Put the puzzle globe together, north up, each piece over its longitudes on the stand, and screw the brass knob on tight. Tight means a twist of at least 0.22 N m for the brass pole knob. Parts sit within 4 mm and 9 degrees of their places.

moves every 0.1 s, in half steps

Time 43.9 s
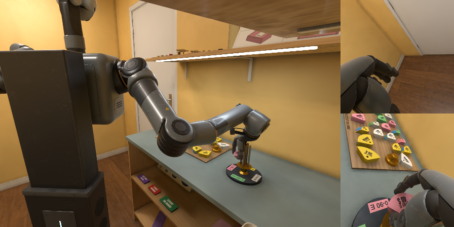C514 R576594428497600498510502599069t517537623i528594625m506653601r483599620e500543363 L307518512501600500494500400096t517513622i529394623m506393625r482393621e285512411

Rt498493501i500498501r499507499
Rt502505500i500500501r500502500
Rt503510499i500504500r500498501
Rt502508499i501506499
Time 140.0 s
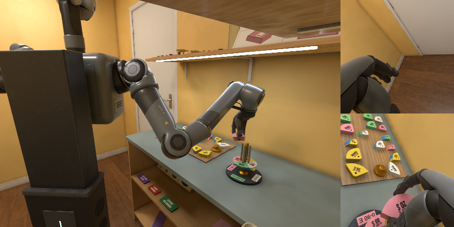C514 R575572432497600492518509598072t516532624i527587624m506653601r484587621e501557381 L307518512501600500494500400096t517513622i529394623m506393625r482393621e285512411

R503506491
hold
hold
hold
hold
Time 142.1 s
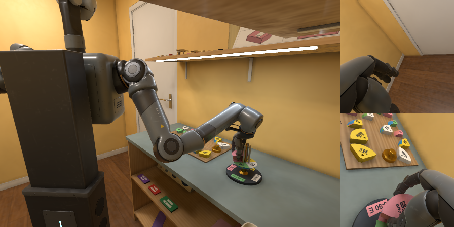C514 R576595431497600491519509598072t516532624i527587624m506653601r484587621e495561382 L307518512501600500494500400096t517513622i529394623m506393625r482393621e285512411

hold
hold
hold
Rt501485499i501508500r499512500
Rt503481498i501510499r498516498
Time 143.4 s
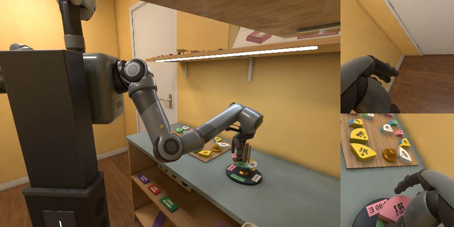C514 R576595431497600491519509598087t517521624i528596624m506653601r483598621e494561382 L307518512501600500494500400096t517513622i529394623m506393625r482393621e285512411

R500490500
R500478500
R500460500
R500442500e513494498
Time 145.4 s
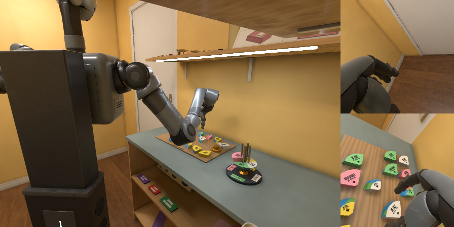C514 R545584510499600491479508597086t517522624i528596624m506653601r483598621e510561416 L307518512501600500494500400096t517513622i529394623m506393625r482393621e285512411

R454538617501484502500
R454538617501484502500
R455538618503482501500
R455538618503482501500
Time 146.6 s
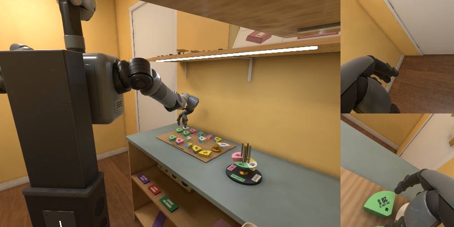C514 R522602567500600492452507587086t517522624i528596624m506653601r483598621e500537472 L307518512501600500494500400096t517513622i529394623m506393625r482393621e285512411

hold
hold
R489506498
R479514498500498500500
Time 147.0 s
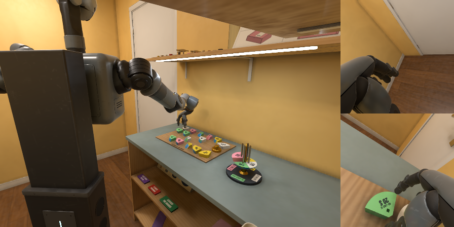C514 R521603567500600492452506587086t517522624i528596624m506653601r483598621e500539471 L307518512501600500494500400096t517513622i529394623m506393625r482393621e285512411

R472524498
R469530497500498500500
R476534497
R490530500
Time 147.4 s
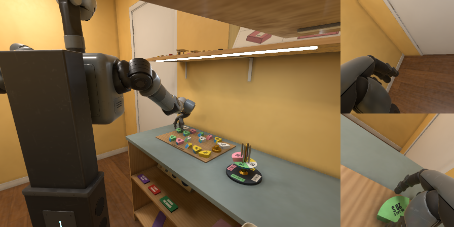C514 R515610566500600492451507587086t517522624i528596624m506653601r483598621e497542470 L307518512501600500494500400096t517513622i529394623m506393625r482393621e285512411

R498522501
R500516500
hold
hold
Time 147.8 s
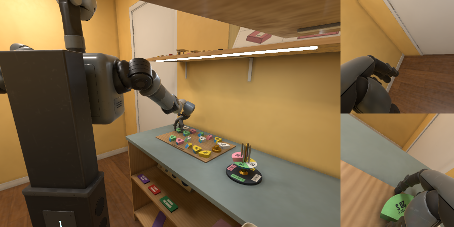C514 R515612566500600492451506587086t517522624i528596624m506653601r483598621e496541472 L307518512501600500494500400096t517513622i529394623m506393625r482393621e285512411

hold
Rt500510500i499491500r501489500
hold
Rr501492500
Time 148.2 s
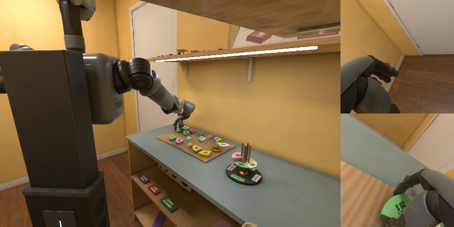C514 R515612566500600492451506587075t517529624i527589624m506653601r484589621e496541472 L307518512501600500494500400096t517513622i529394623m506393625r482393621e285512411

Rt500504499
Rt500505499i500498501
Rt499507498i500497501r500498501
Rt499508498i500495501
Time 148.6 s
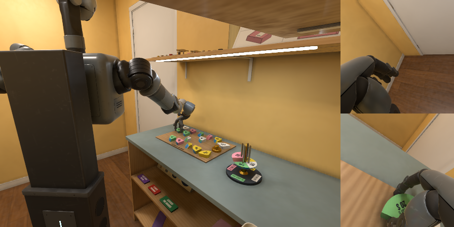C514 R515612566500600492451506587072t516532624i527589625m506653601r484588621e496541472 L307518512501600500494500400096t517513622i529394623m506393625r482393621e285512411

Rt500508498i499494501r500497501
Rt501508498i499493500
Rr500497499
hold
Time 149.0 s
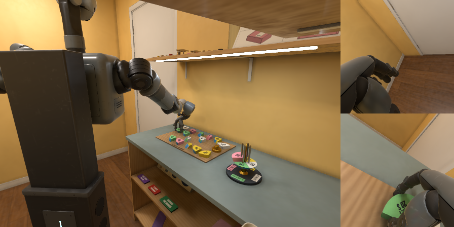C514 R515612566500600492451506587071t516532623i527587625m506653601r484587621e496541472 L307518512501600500494500400096t517513622i529394623m506393625r482393621e285512411

hold
R500494500
R500484500
R502470496
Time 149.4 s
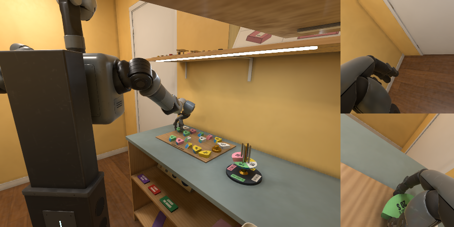C514 R515610566500600492451506587071t516532623i527587625m506653601r484587621e497541471 L307518513501600500494500400096t517513622i529394623m506393625r482393621e285512411

R505462489500498500500
R514454468500494500500
R526454443500490500500
R538458413500486500500
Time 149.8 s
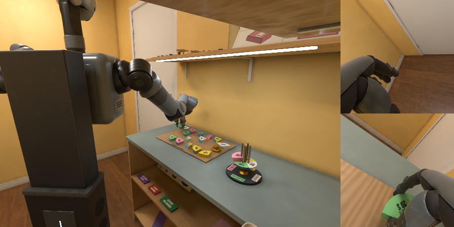C514 R519600557501600493446506584071t516532623i527587625m506653601r484587621e502548462 L307518513501600500494500400096t517513622i529394623m506393625r482393621e285512411

R547462392500482500500
R554464380500480500500
R555464379500480500500e535520413
R554466378498480501500e530514416
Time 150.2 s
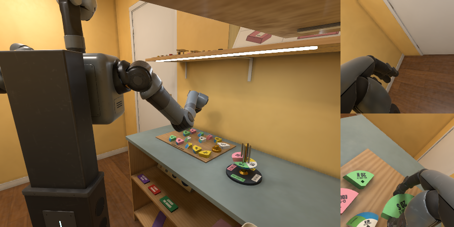C514 R531592531503600494434506575071t516532623i527587625m506653601r484587621e511555441 L307518512501600500494500400096t517513622i529394623m506393625r482393621e285512411

R554466378498478501500
R554466378498478501500
R557466375498480501500
R556466374500480500500e535476413
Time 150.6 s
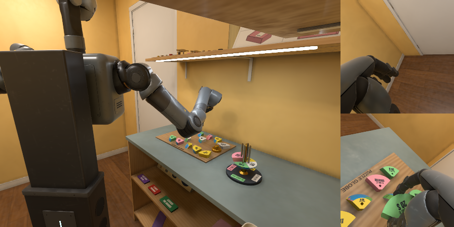C514 R543585505504600495424506564071t516532623i527587625m506653601r484587621e517555423 L307518512501600500494500400096t517513622i529394623m506393625r482393621e285512411

R556466374500478500500e547452399
R557466375498478501500e549432396
R556466377499480503500e543422400
R556464377499480503500e533416407
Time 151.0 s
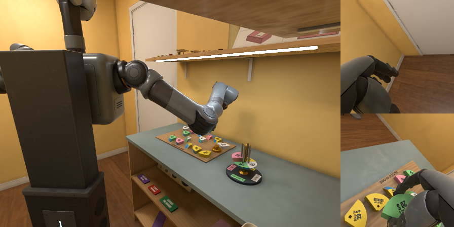C514 R556577477505600496414506551071t516532623i527587625m506653601r484587621e527542401 L307518512501600500494500400096t517513622i529394623m506393625r482393621e285512411

R556466377500480500500e524412415
R556470377500478500500e515410424
R556474377499478503500e510412437
R557480375501480502500e500438451
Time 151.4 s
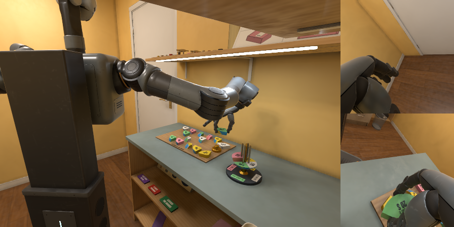C514 R568571450505600497407506536071t516532623i527587625m506653601r484587621e530523384 L307518512501600500494500400096t517513622i529394623m506393625r482393621e285512411

R559488377500480500500e495460465
R555498382500480500500e499456474
R550502393500482500500e499464481
R537504416500488500500
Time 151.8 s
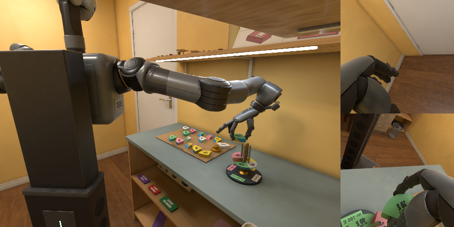C514 R579571426505600499403505523071t516532623i527587625m506653601r484587621e529514377 L307518512501600500494500400096t517513622i529394623m506393625r482393621e285512411

R526508443500492500500
R514508471
R506506491497498499500
R502504499
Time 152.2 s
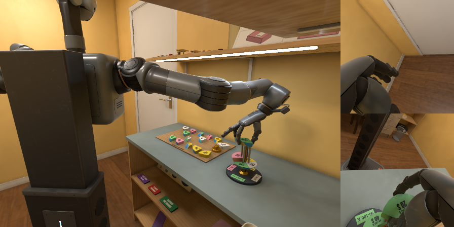C514 R582572420505600499402505520071t516532623i527587625m506653601r484587621e529514377 L307518512501600500494500400096t517513622i529394623m506393625r482393621e285512411

hold
hold
hold
R499504498
R496508498499500498500
